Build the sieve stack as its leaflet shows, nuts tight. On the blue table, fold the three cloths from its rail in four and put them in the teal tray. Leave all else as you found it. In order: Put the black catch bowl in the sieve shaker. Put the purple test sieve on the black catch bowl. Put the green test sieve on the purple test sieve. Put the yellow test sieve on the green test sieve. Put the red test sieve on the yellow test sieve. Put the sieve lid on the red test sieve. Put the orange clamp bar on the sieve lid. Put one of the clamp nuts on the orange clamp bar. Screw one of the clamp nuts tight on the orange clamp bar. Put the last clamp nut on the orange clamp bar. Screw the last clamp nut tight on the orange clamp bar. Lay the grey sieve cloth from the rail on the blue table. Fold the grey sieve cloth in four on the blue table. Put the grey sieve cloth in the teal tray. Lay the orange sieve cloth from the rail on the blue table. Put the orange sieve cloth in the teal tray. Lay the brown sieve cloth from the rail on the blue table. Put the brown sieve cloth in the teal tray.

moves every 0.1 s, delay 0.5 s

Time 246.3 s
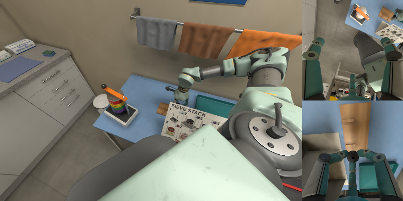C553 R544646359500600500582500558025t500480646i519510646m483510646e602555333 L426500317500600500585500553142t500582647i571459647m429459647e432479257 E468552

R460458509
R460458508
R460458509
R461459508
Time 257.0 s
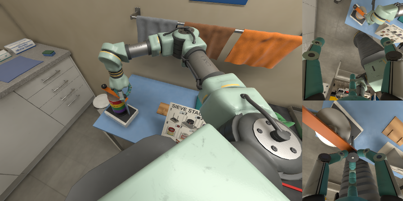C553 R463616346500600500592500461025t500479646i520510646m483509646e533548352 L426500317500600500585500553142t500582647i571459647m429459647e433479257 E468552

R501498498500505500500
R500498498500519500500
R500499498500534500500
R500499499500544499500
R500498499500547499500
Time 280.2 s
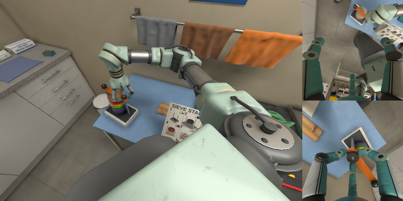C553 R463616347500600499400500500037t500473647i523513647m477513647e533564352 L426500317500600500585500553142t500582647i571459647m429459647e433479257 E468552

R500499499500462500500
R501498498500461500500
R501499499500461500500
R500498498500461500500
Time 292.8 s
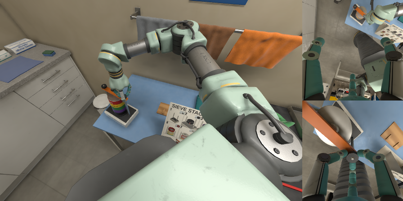C553 R463617347501600500597499475028t500477647i518510647m481511647e531543352 L426500317500600500585500553142t500582647i571459647m429459647e433479257 E468552

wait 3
R500499499500505500500
R500499499500520500500
R500499499500535500500
R500498499500546500500
R500499499500549500500
R500499499501550500500
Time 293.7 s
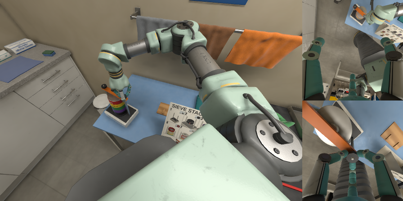C553 R463617347501600500597499474026t500479647i517510647m482510646e531543352 L426500317500600500585500553142t500582647i571459647m429459647e433479257 E468552

R500499499501550500500
R500498498500550500500
R501498499500550500500
R501499499500550500500
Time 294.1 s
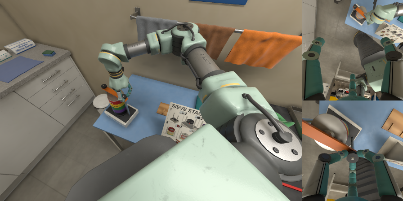C553 R463617347501600500579499438026t500479647i518510647m482511646e532546352 L426500317500600500585500553142t500582647i571459647m429459647e433479257 E468552

R500499499500550500500
R500499499500550500500
R500498499500550500500
R501498499500550500500
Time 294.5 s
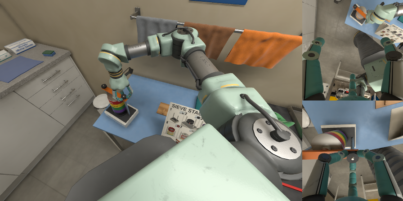C553 R463617347501600500530499405026t500479647i518510647m482511646e532549353 L426500317500600500585500553142t500582647i571459647m429459647e433479257 E468552

R500499499500550500500
R500499498500549500500
R500499498500549499500
R501498498500550500500
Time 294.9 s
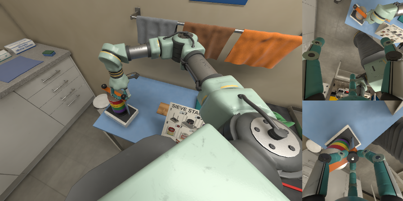C553 R463617347500600499471499404026t500479647i518510647m482511646e533553353 L426500317500600500585500553142t500582647i571459647m429459647e433479257 E468552

R500499499500550500500
R501499499501550500500
R501499499501550499500
R500498498500545500500i488494494m509492495
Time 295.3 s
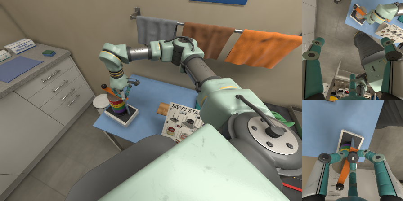C553 R463617347500600499422499437026t500479647i518510647m482511646e533558353 L426500317500600500585500553142t500582647i571459647m429459647e433479257 E468552

R500498499500530500500
hold
hold
hold
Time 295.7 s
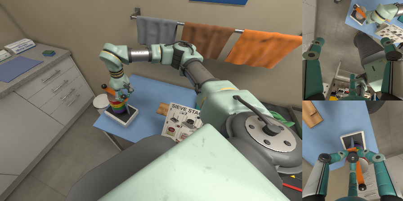C553 R463617347499600499400499492026t500479647i518510647m482511646e534562352 L426500317500600500585500553142t500582647i571459647m429459647e433479257 E468552

Rt500508497i489494495m509494496
Rt500504499i495497498m504497498
Rt500499500i501500500m499500500
Rt500498500i501501500m498501500
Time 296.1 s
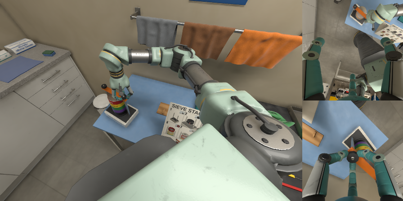C553 R463617347499600499403500525026t500479647i518511647m482510646e533564352 L426500317500600500585500553142t500582647i571459647m429459647e433479257 E468552

R500499498t500497500i502502500m498501500
Rt500496500i503502500m497502500
R500499498i504502499m497502500
hold
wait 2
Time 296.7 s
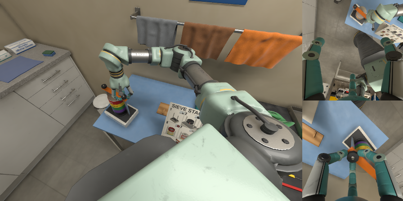C553 R463617347499600499403500525030t500477647i520512647m480511646e533564352 L426500317500600500585500553142t500582647i571459647m429459647e433479257 E468552

Rm499500500
hold
Ri499500500
hold
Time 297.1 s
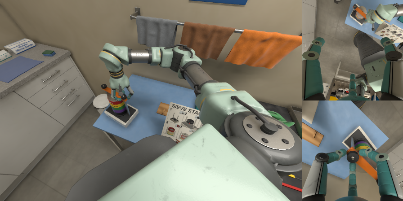C553 R463617347499600499403500525038t500473647i524514646m477513646e533564352 L426500317500600500585500553142t500582647i571459647m429459647e433479257 E468552

hold
R500499498500497500500
R500499498500485500500
R500499498500473500500
R500498499500464500500
R500498499500462500500
R500498499500461500500
R500498498500461500500
R500499498500461500500
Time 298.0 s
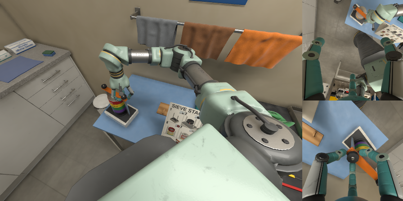C553 R463617347500600499401500516037t500473647i523514646m477513646e533563352 L426500317500600500585500553142t500582647i571459647m429459647e433479257 E468552

R500499498500462500500
R500499498500462500500
R500498498500462500500
R500498499500461500500
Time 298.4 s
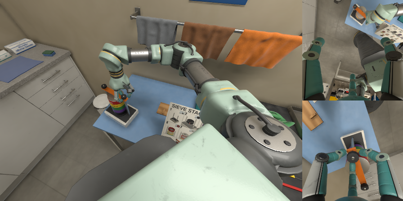C553 R463617347500600499404500471037t500473647i523514646m477513646e533559352 L426500317500600500585500553142t500582647i571459647m429459647e433479257 E468552

R499498499500461500500
R500499498500461500500
R499499498500462500500
R500499498500462500500
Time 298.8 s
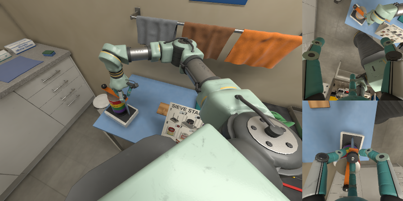C553 R463617347500600499428499431037t500473647i523514646m477513646e533556353 L426500317500600500585500553142t500582647i571459647m429459647e433479257 E468552

R500498499500462500500
R501498499500461500500
R500499498500461500500
R500499498500461500500
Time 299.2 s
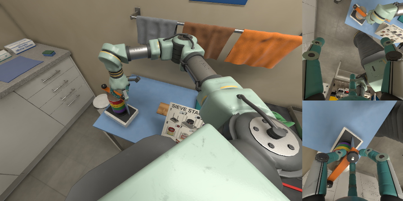C553 R463617347501600499467499406037t500473647i523514646m477513646e533553353 L426500317500600500585500553142t500582647i571459647m429459647e433479257 E468552

R500499498500462500500
R500498498500462500500
R500498498500462501500
R500498498500461500500
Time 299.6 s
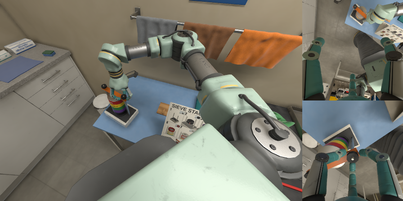C553 R463617347501600499512499401037t500473647i523514646m477513646e532549353 L426500317500600500585500553142t500582647i571459647m429459647e433479257 E468552

R500499499500461500500
R500499499500461500500
R500499499500462500500
R500498499500466500500
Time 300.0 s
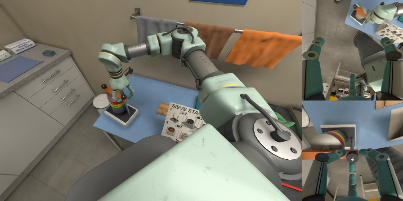C553 R463617347501600500555499417038t500473647i523514646m477513646e531546352 L426500317500600500585500553142t500582647i571459647m429459647e432479257 E468552

R500498498500477500500
hold
hold
hold
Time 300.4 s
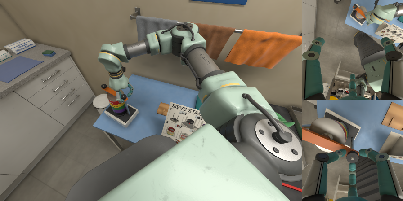C553 R463617347501600500587499451038t500473647i523514646m477513646e531544352 L426500317500600500585500553142t500582647i571459647m429459647e433479257 E468552

hold
hold
hold
Rt500506499i497498500m504498500
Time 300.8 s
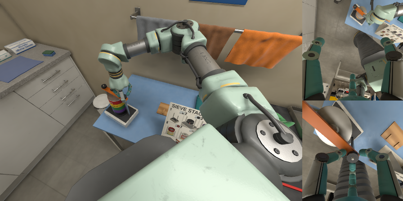C553 R463617347501600500597499475038t500473647i523514646m477513646e531543352 L426500317500600500585500553142t500582647i571459647m429459647e433479257 E468552

R500499499
Rt500506500i497497500m504498500
Rt500499500i497498500m504498500
Rt500499500i496498500m502499500
Ri496498500m500501500
Rt500503499i498499499m503498499
Rt500506498i495497497m507496497
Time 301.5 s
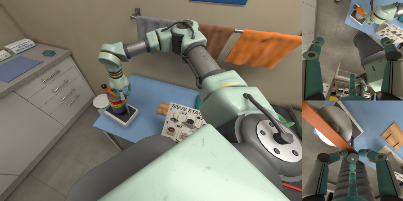C553 R463617347501600500597499475030t500478647i520512646m480511647e531543352 L426500317500600500585500553142t500582647i571459647m429459647e433479257 E468552

hold
Rt500506498i495497498m507496497
Rt500506498i494497497m508496496
Ri493496497
Rt500506498
Rm509495497
hold
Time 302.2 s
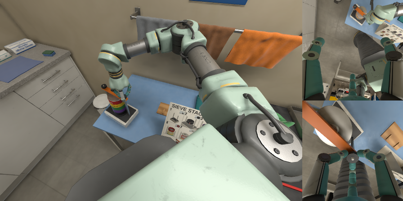C553 R463617347501600500597499475026t500479646i518510646m482510646e531543352 L426500317500600500585500553142t500582647i571459647m429459647e433479257 E468552

Rt500507497m509495496
Ri492496497
hold
R501498499500505500500i492495496m510495495
R501498499500520500500i491495496
R501498499500535500500m510494495
R500498499501546500500t500508496i490495495m510493495
R500498499501549500500
R500498499500550500500t500508497
R500498499500550500500
R501498499500550500500
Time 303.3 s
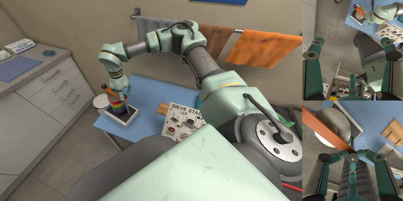C553 R463617347501600500590499457026t500479646i518510646m482511646e531544352 L426500317500600500585500553142t500582647i571459647m429459647e433479257 E468552

R501498499500550500500
R501498498500550500500
R500499498500550500500
R500498498500549500500
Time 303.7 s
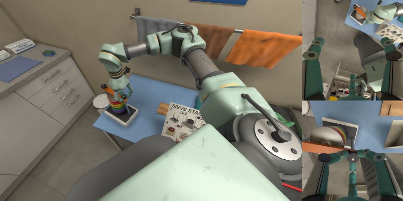C553 R463617347501600500551499414026t500479646i518510646m482511646e532547352 L426500317500600500585500553142t500582647i571459647m429459647e433479257 E468552

R500498498500549500500
R501498498500550500500
R500498498500550499500
R500499498500550499500
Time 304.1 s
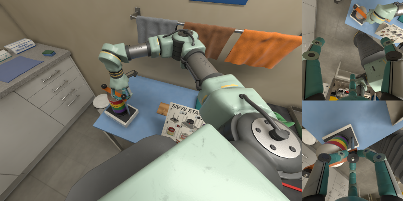C553 R463617347501600499493499400026t500479646i518510646m482511646e533551353 L426500317500600500585500553142t500582647i571459647m429459647e433479257 E468552

R500498498500550500500
R500498498501550500500
R501498498500550500500i489496496
R500499498500550500500
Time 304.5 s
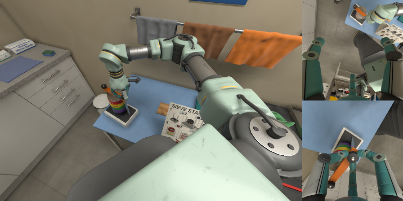C553 R463617347500600499438499421026t500479646i518510646m482511646e533555353 L426500317500600500585500553142t500582647i571459647m429459647e433479257 E468552

R500498498500550500500
R500499498500545500500
R500498498500530500500
Ri488497495m509492495
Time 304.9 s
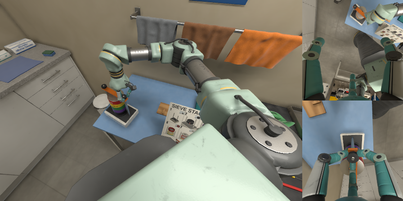C553 R463617347500600499405500470026t500479646i519510646m482511646e533559352 L426500317500600500585500553142t500582647i571459647m429459647e433479257 E468552

hold
Rm508490495
hold
Rt500505498i492499497m505493497
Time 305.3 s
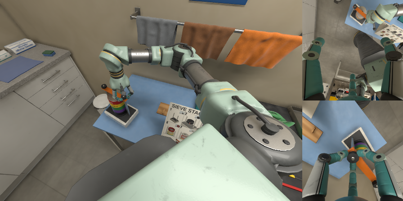C553 R463617347499600499403499522026t500479646i519509646m483512646e534563352 L426500317500600500585500553142t500582647i571459647m429459647e432479257 E468552

Rt500501499i498500499m501499499
Rt500499500i501501500m499501500
Rt500498500i502501500m498501500
Rt500497500i503502500m498502500
Rt500497500m498502500
Ri502502500m498501500
Rt500498500i501502500m498500500
Rm498500500
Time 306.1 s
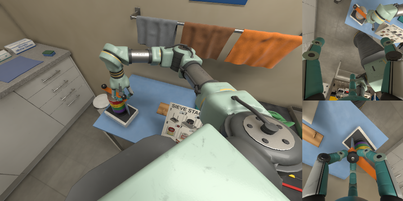C553 R463617347499600499403499525030t500477646i521510646m481513646e534564352 L426500317500600500585500553142t500582647i571459647m429459647e432479257 E468552

Rm498500500
hold
Ri500501500
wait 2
R500499498500496500500
R500499498500485500500
R500499499500473500500
R500499499500465500500
R500499499500462500500
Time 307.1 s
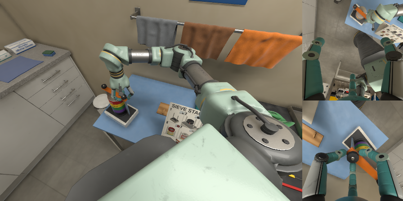C553 R463617347499600499403499525037t500474646i523513646m477514646e534564352 L426500317500600500585500553142t500582647i571459647m429459647e433479257 E468552

R500498498500461500500
R500498498500461500500
R500499499500461500500
R499499499500461500500
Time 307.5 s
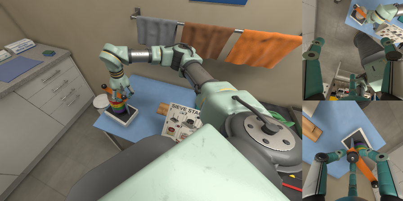C553 R463617347499600499400499500037t500474646i523513646m477514646e534562352 L426500317500600500585500553142t500582647i571459647m429459647e433479257 E468552

R499499499500462500500
R500498498500462500500
R500498498500462500500
R500499498500461500500
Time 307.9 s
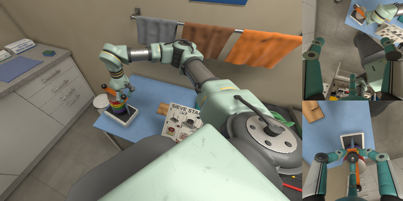C553 R463617347500600499411499455037t500474646i523513646m477514646e533558353 L426500317500600500585500553142t500582647i571459647m429459647e433479257 E468552

R500499499500461500500
R500499499500461500500
R500498498500462500500
R500498498500462500500
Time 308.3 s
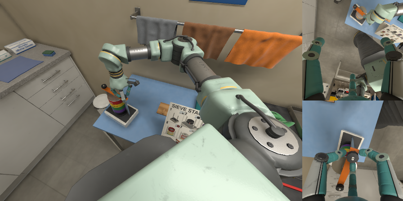C553 R463617347501600498440499420037t500474646i523513646m477514646e533555353 L426500317500600500585500553142t500582647i571459647m429459647e433479257 E468552

R500498498500462500500
R500499498500461500500
R500498498500461501500
R500499498500461501500
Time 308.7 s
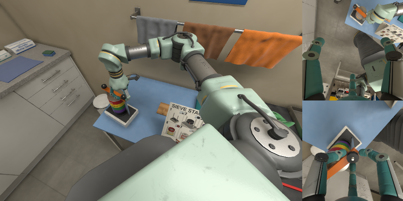C553 R463617347501600499483499401037t500474646i523513646m477514646e532551353 L426500317500600500585500553142t500582647i571459647m429459647e433479257 E468552

R500498499500462500500
R500499499500462500500
R500499499501462500500
R500499499500461500500
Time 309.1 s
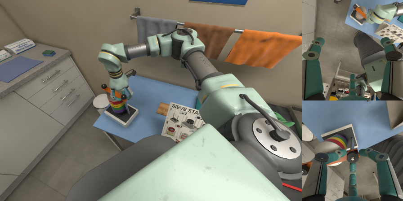C553 R463617347502600499529499404037t500474646i523513646m477514646e532548353 L426500317500600500585500553142t500582647i571459647m429459647e433479257 E468552

R500498498500461500500
R500498499500461500500
R501499498500466500500
R500499499500477500500
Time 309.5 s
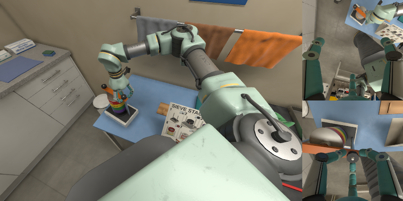C553 R463617347501600500569499427037t500474646i523513646m477514646e531546352 L426500317500600500585500553142t500582647i571459647m429459647e433479257 E468552

hold
R500498498
hold
hold
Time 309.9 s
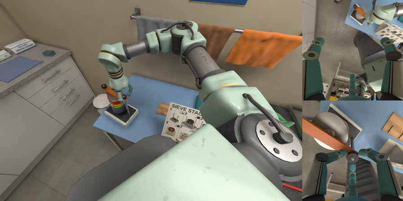C553 R463617347501600501594499466037t500474646i523513646m477514646e531543352 L426500317500600500585500553142t500582647i571459647m429459647e433479257 E468552

hold
hold
Rt500504500i497498500m504498500
hold
Rt500504500i497498500m504497500
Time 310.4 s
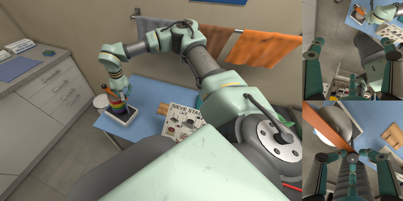C553 R463617347501600501597499475037t500474646i523513646m477514646e531542352 L426500317500600500585500553142t500582647i571459647m429459647e433479257 E468552

Rt500504500i496498500m504497500
Rt500499500
Rt500501500i500500501m500499500
Rt500504499i496498498m504497498
Rt500508497i492495496m508495496
Rt500509496i489494494m511494494
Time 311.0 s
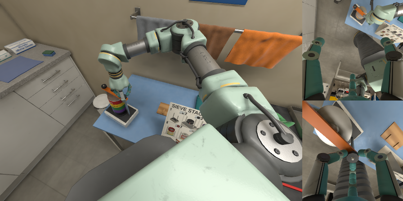C553 R463617347501600501597499475030t500477646i520512646m481511646e531542352 L426500317500600500585500553142t500582647i571459647m429459647e433479257 E468552

Ri490494495
Rm510494495
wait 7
R501498499500505500500
R500498499500520500500
R500499499500535500500
R500499499501546500500
R500498499501549500500i488498495m509492495
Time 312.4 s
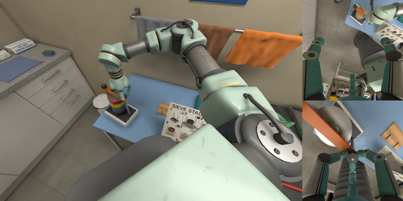C553 R463617347501600501597499474026t500479646i518510646m482510646e531543352 L426500317500600500585500553142t500582647i571459647m429459647e433479257 E468552

R500498498501550500500i487500496m508489496
R500498498500550500500
R500499498500550500500i486502496m506486495
R500499499500550500500
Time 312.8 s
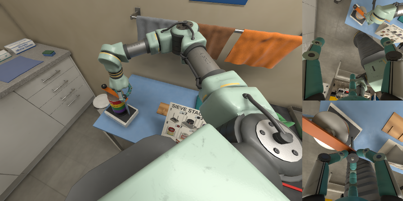C553 R463617347501600500583499444025t500480646i520507646m484513646e531544352 L426500317500600500585500553142t500582647i571459647m429459647e433479257 E468552

R500499500500547500500i489499496m503485495
R500499499500538500500
R500499499500528500500
R499499499501520500500t500510496i491500497m503483495
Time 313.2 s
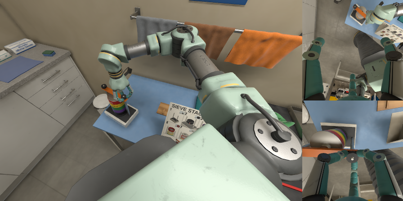C553 R463617347501600500538499408025t500478646i518510646m486514646e532548353 L426500317500600500585500553142t500582647i571459647m429459647e433479257 E468552

R499499498500517500500
R499498497500517500500t500508497i489500496
R500498497500517500500
R500498497500517500500
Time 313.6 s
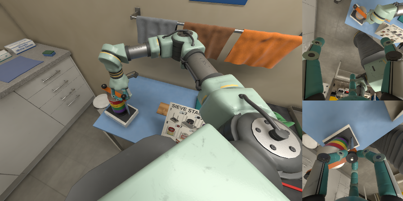C553 R463617347501600499491499400025t500478646i518509646m483512646e532551353 L426500317500600500585500553142t500582647i571459647m429459647e432479257 E468552

R501499498500517500500i492495496
R501498498500497500500
hold
Ri493495497m506490496
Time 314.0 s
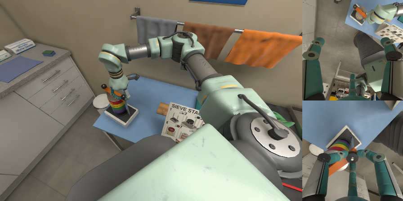C553 R463617347501600499471499404025t500478646i516512645m482509646e532552353 L426500317500600500585500553142t500582647i571459647m429459647e433479257 E468552

hold
Ri495493497
Rt500506498i497496498m505494497
Rt500501499i499499499m501499499
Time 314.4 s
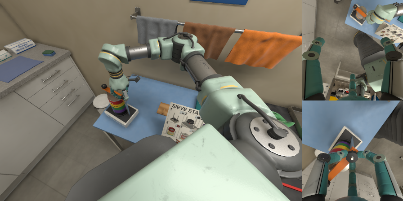C553 R463617347501600499467499406025t500478646i515512645m482508646e533552353 L426500317500600500585500553142t500582647i571459647m429459647e433479257 E468552

Rt500499500i501501500m499500500
Rt500498500i502501500m498501500
Rt500497500i503502500m497501500
R500499499
Rm498501500
Ri502500500
Ri503500501m499502500
